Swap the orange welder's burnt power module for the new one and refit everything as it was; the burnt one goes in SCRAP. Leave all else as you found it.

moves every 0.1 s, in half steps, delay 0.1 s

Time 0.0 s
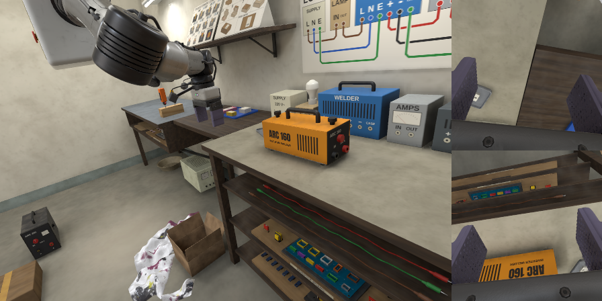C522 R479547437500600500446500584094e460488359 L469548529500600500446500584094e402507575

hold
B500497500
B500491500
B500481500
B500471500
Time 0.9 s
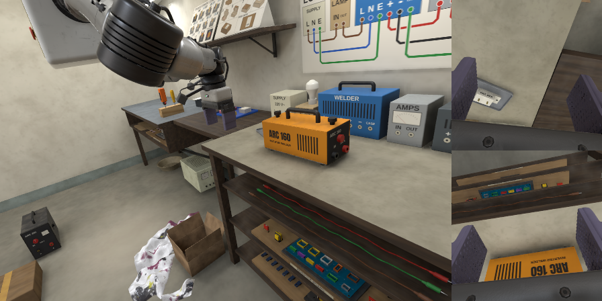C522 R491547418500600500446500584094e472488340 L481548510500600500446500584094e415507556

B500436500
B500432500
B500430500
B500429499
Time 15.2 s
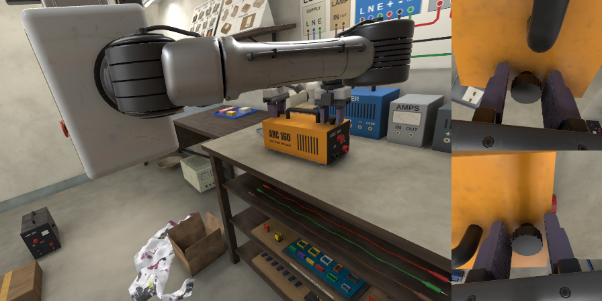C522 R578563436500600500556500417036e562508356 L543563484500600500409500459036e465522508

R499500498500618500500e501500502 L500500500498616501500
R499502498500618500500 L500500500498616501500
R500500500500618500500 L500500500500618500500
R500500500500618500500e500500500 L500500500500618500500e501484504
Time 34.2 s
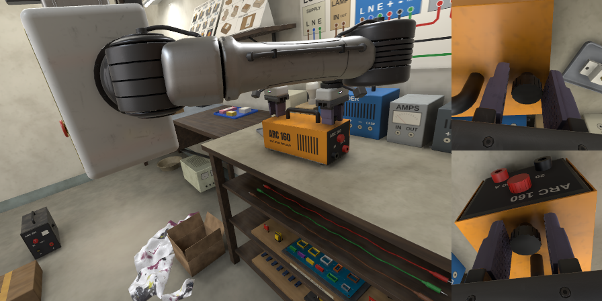C522 R578562436500600501406500466036e562508356 L543562484500600499482501598036e465517509

R500500500498618501500e500500503 L501498502502618499500
R500500500500618500500 L500500500500618500500
R500500500500618500500 L500500500500618500500
R500500500500618500500e500502500 L500500500500618500500
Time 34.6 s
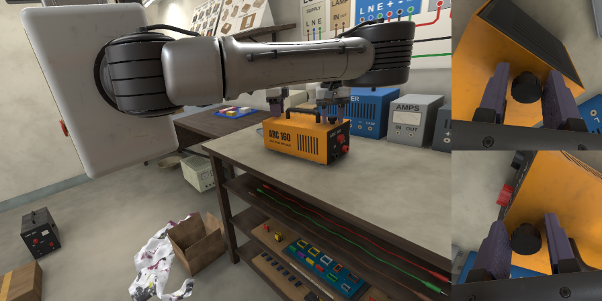C522 R578562436500600500413500549036e562509356 L543562484500600500563500578036e465515510

R500500500500618500500 L500500500500618500500
R500498500500616500500 L500500500500616500500e501488502
R500500500500616500500e500502500 L500500500500616500500
R500500500500618500500 L500498500502618499500
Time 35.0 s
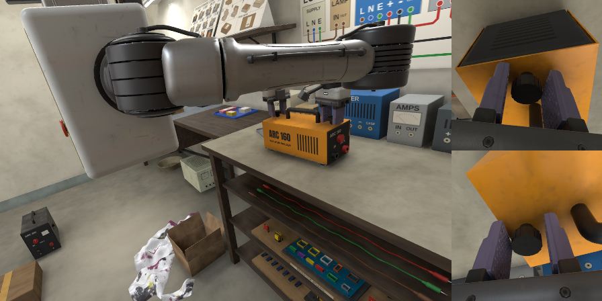C522 R578562436500600500480500598036e562509356 L543562484500600499600500503036e466513510

R500500500500618500500 L500500500502618499500
R500500500500618500500e500500500 L500500500500618500500
R500500500500618500500 L500500500500618500500
R500500500501618502500 L500500500500618500500e503488500
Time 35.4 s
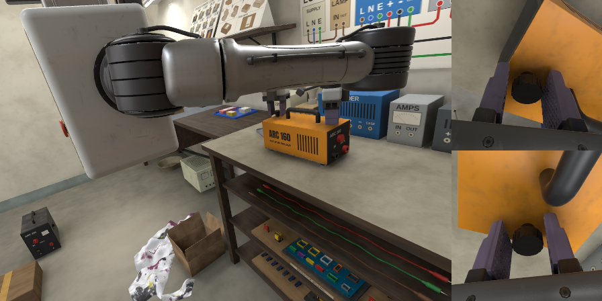C522 R578562436500600500561500579036e562510356 L543562484500600500567500426036e466512510

R500500500501608502464 L500500500500608500464
R500500500500570500500 L500500500500570500500
L500500500500526500500
R500500500500504500500
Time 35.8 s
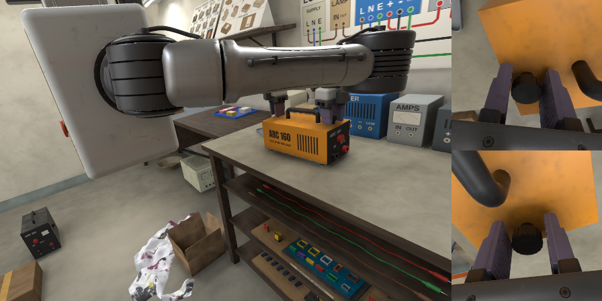C522 R578562436500600500593500538032e562511356 L543562484500600500521500402026e466511510

L500500500500500500500
hold
R500500500500492500500 L500500500500492500500
R500500500500452500500e501490502 L500500500500452500500
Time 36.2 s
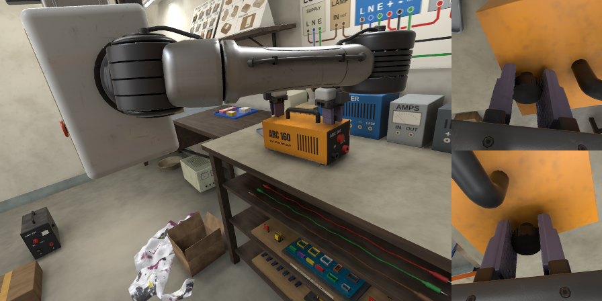C522 R578562436500600500592500540025e562511356 L543562484500600500523500403025e466511510

R499500498500408500500 L500500500500408500500
R499500498500386500500 L500500500500386500500
R500500500500384500500 L500500500500384500500e500500500
R500500500500382500500 L500500500500382500500
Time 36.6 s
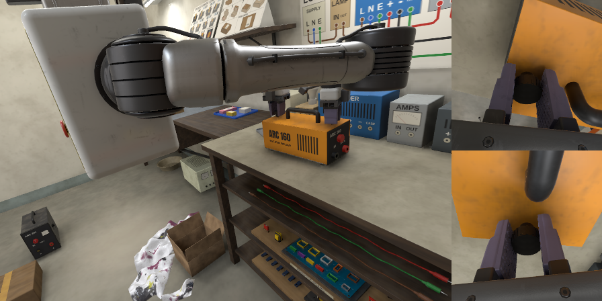C522 R578562436500600500550500586025e562510356 L543562484500600500576500435025e466512510

R500500500500382500500e500494500 L500500500500382500500
R500500500500382500500 L500500500500382500500
R500500500500382500500 L500500500500382500500
R500500500500382500500e500496500 L500500500500382500500
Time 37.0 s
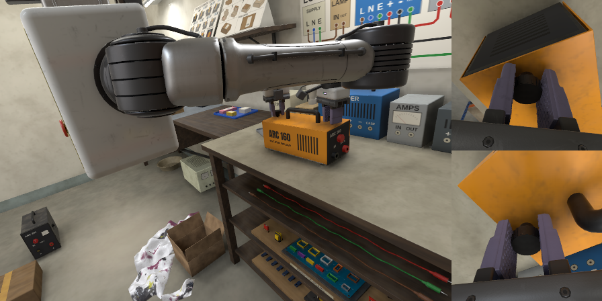C522 R578562436500600500468500595025e562509356 L543562484500600500599500515025e466513510

R500500500502382499500 L500500500500382500500
R500500500502382499500 L500500500500382500500e502504499
R500500500500382500500e500492497 L500500500500382500500
R500500500500382500500 L500500500500382500500
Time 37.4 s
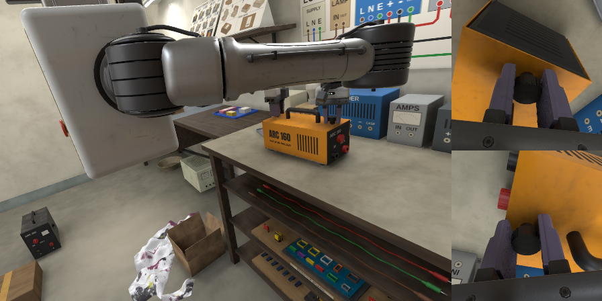C522 R578562436500600500404500527025e562508356 L543562484500600500543500590025e465515510

R500500500500382500500 L500500500500382500500
R500500500500382500500 L500500500500382500500e499508498
R500500500500382500500 L500500500500382500500
R500500500500384500500e500496500 L500500500500384500500
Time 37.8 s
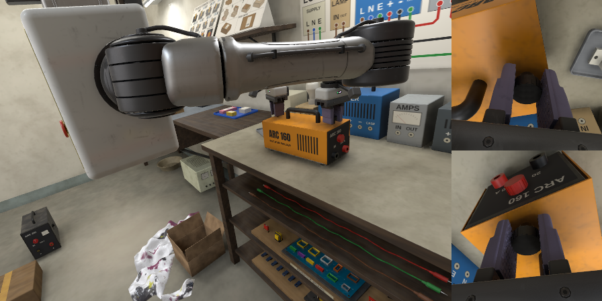C522 R578562436500600500417500445025e562508356 L543562484500600500460500592025e465517509

R500500500500382500500 L500500500500382500500
R500500500500382500500 L500500500499382498500e502508499
R500500500500382500500e500492497 L500500500500382500500
R500500500500382500500 L500500500500382500500
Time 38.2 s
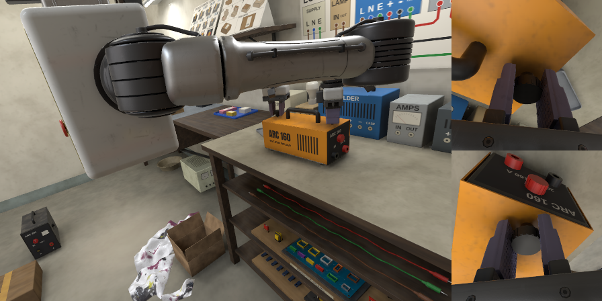C522 R578562436500600500477500403025e562508356 L543562484500600500408500540025e465519509

R500500500500382500500 L500500500499382498500
R500500500500384500500 L500500500500384500500
R500498500500390500500e502496499 L500498500500390500500e500506497
R498496501500430500500 L500496500500430500500
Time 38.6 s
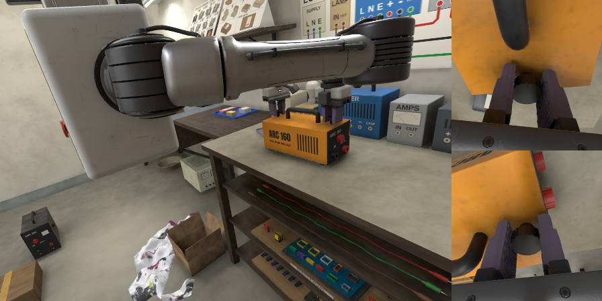C522 R578562436500600500565500424025e562507356 L543562484500600500414500449025e465522508

R500492500500474500500 L500492500500474500500
R500494500 L500494500
hold
hold
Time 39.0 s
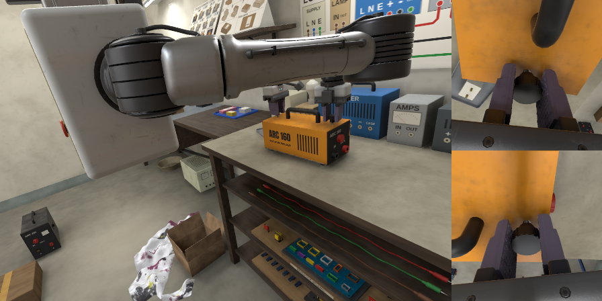C522 R578561436500600500574500432025e562506356 L543561484500600500421500439025e465522508

R500488500 L500486500
R497474500501504502500 L500474503500502500500
R485462496501522502500 L492468516500518500500
R468464494500544500500 L482478533500540500500
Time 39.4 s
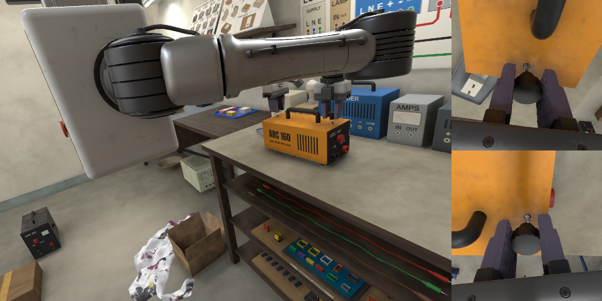C522 R577556436499600500569501428025e563504355 L542556485500600500417500444025e465519509

R447484489499572498500e503488480 L469506555500566500500
R434508484498594501500e503500480 L459536570500586500500
R427520482500604503500e503506483 L457554576500594500500
R425524483500606503500e501514482 L457560576500596500500
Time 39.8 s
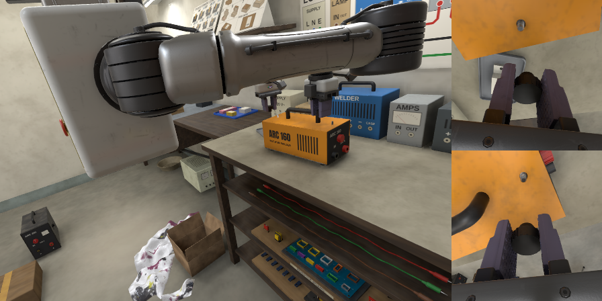C522 R564556433500600500514500401025e563504351 L535562498500600500400500497025e455520516

R431524484500606500500e501516487 L458560578500596500500
R435534486500604500500e500522493 L458560578500598500500
R438562486498592501500e498538497 L455562578500598500500
R442590485498578501500e496550501 L457560576502596499500
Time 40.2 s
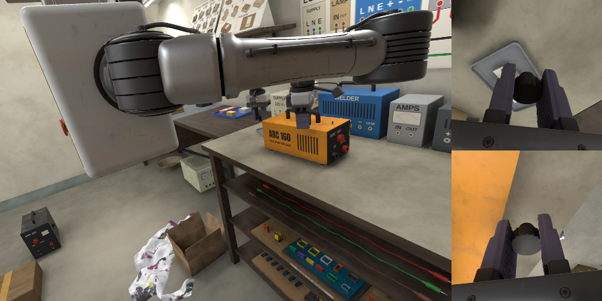C522 R550564430500600500444500417025e563509349 L526575515500600499422500563025e445523521

R449612488500570500500 L460564574502596499500
R458618491500560500500 L464566566500590500500
R474602495501538502500 L476562542500558500500
R490578497 L489558518
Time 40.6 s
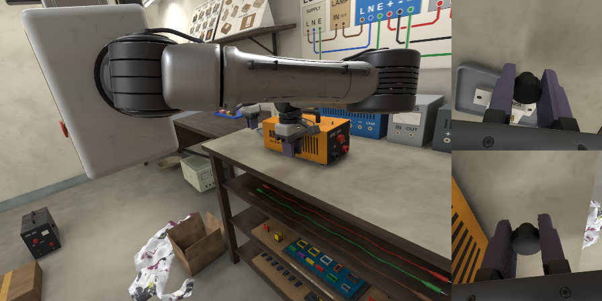C522 R540587428499600500415499447025e561523350 L518588528500600499470501595025e438527522

R500548497 L500542503
R502528499 L503528500
R500514500 L501512502
R500504503 L498504501
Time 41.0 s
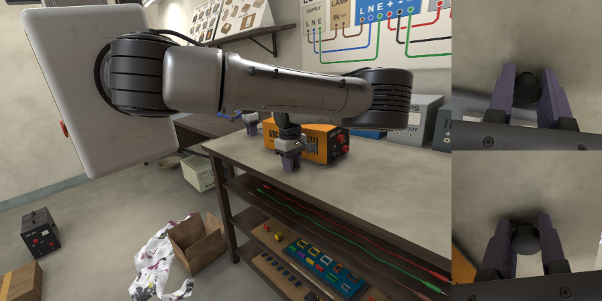C522 R540595427499600500415500448025e560527350 L518595529500600500472500596025e439530521

hold
hold
R500500500500500500511 L499502498500500500511
hold
hold
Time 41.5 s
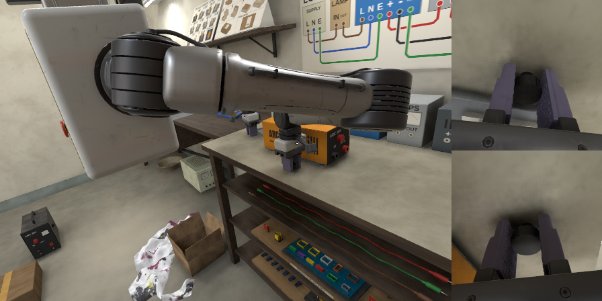C522 R540595428499600500415500448026e560527351 L518595529501600500472500596025e439530521

hold
hold
R500500500
R500498500
R500488500
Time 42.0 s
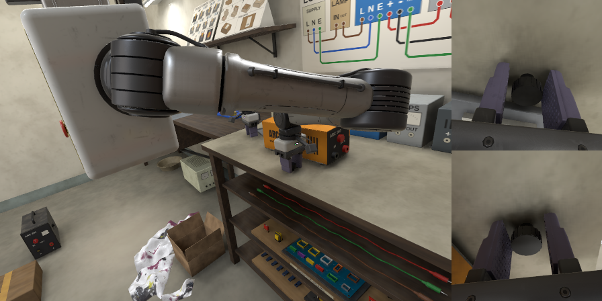C522 R540595428499600500415500448036e560527351 L518595529500600500472500596036e439530521

R500476500
R502468499
R502458499500500500504e507472500
R505436504
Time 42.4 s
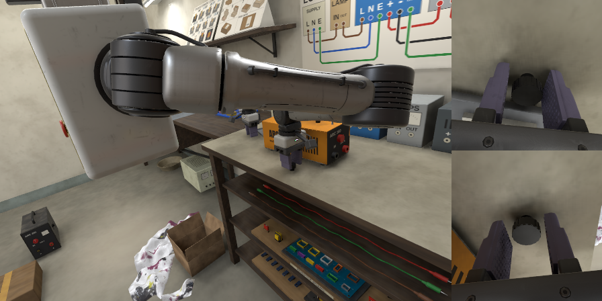C522 R541590427500600500415500448036e560525350 L518595529500600500472500596036e439530521

R513410511
R523390518500498500500
R533384528
R548392539500496500500
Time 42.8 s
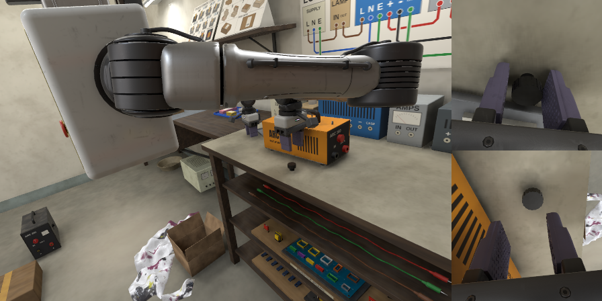C522 R544570430500600501415500447040e563512351 L518595528500600500472500596036e439530521

R562410551499494498500e498446541
R577436565497492500500e492458553
R586456573500492500500e487472569
R573472563500494500500 Le501494502
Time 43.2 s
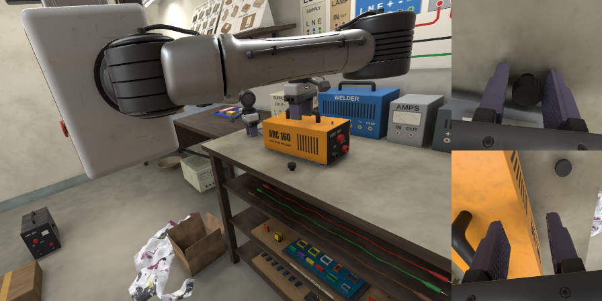C522 R558552442499600500418499443040e561503362 L518595528500600500472500596036e439530521

R552482544502496499500
R527490523
R510500507
hold
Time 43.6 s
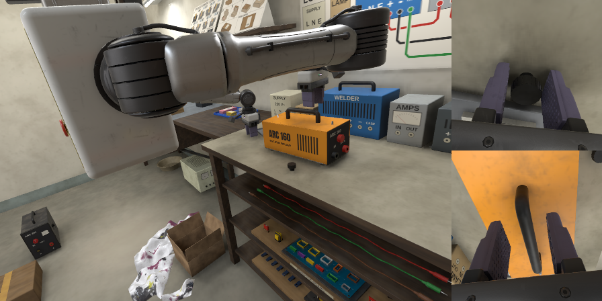C522 R568549450499600500419500441040e559501368 L518595529500600500471500596036e439529521

hold
hold
hold
R484506519
R470510540
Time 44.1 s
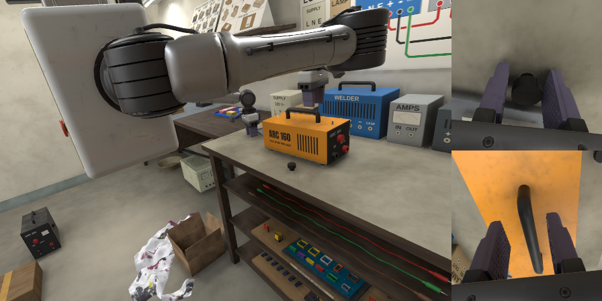C522 R568549450500600501419500441040e559502370 L518595528500600500472500596036e439529521

R463516552
R469520545497500500500
R480528527 L500500500
R493534508500500500500
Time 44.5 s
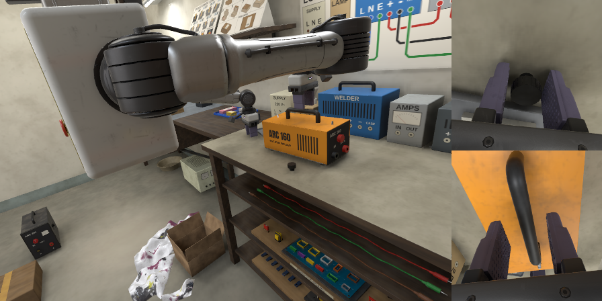C522 R560553460500600499419500441040e555504379 L518595529500600500471500596036e439529521

R500538500
R502536499500500500460
R500522500
hold
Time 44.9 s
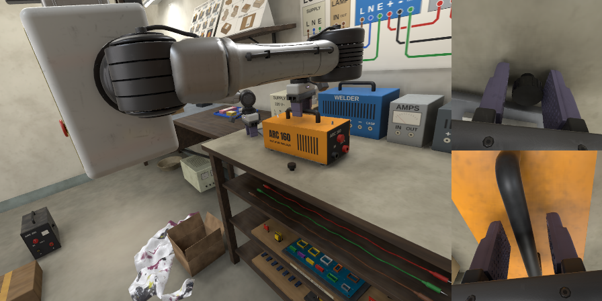C522 R560560460500600499419499441040e555508379 L518595528500600500472500596036e439529521

hold
hold
hold
hold
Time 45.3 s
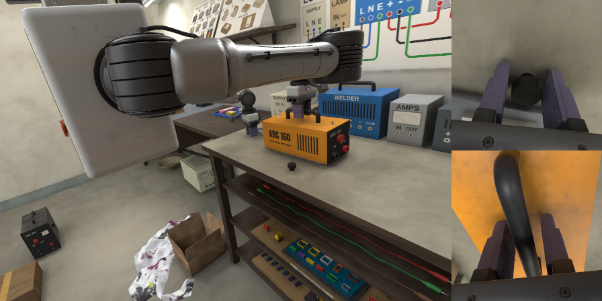C522 R560560460500600499419500441025e555508379 L518595529500600500472500596036e439529521

hold
hold
hold
R500476500
R500452500 L500498500
